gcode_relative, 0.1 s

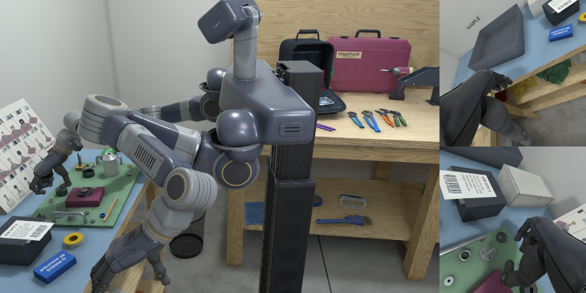R 623 -91 84, -4 4 -100, 89 46 -1, 24, tips 17 20 106, 16 74 107, 7 43 74, -10 40 66, -21 39 59. L 296 407 183, 0 0 -100, -100 0 0, 96, tips 15 12 123, 21 -106 124, 4 -106 125, -13 -107 122, -28 -104 102. Base. Camera 180 924 699, -8 -90 -42, -100 9 1

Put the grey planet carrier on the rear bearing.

T1 G91 G1 X10.7 Y10.2 Z-6.5 A0.9 B0.7 C3.3 S24.6
T2 G91 G1 X-0.1 Y0.3 Z-0.1
